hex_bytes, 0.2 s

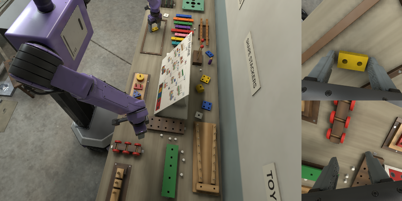R -48 798 296, 0 100 0, -35 0 94, 56. L 37 938 1175, 0 100 0, 84 0 54, 68. Base. Camera 950, 1 87 50, 100 -1 0

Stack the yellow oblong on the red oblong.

80080080080080080068C7FC8048038008008008AE800800800
